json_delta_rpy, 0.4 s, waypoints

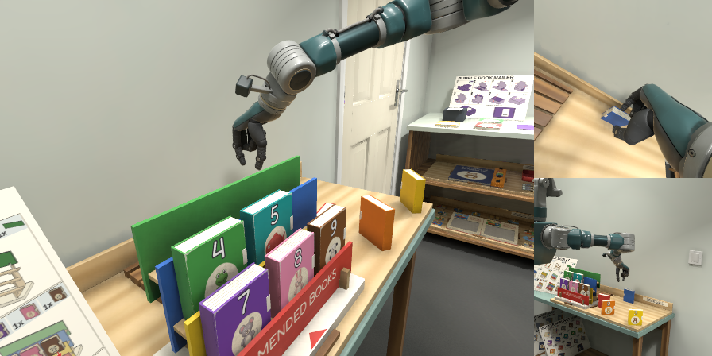R 648 -137 182, 2 0 -100, 99 -10 2, 20, tips 15 23 124, 15 72 126, 6 44 74, -10 40 66, -21 39 59. Base. Camera 219 344 373, 59 -74 -34, -79 -61 -5

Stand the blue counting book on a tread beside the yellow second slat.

{"arm": {"position": {"x": 43.4, "y": -44.3, "z": -48.8}, "rotation": {"roll": -0.2, "pitch": -0.4, "yaw": -0.5}, "grip": 0.20, "thumb": {"thumb_x": 0.1, "thumb_y": -0.2, "thumb_z": 0.0}, "index": {"index_x": -0.1, "index_y": -0.3, "index_z": -0.1}, "middle": {"middle_x": 0.0, "middle_y": 0.1, "middle_z": 0.3}, "ring": {"ring_x": -0.1, "ring_y": 0.0, "ring_z": -0.5}, "little": {"little_x": 0.2, "little_y": 0.0, "little_z": 0.1}}, "base": {"forward": 0.0, "left": 0.1, "turn_left": 0.0}}
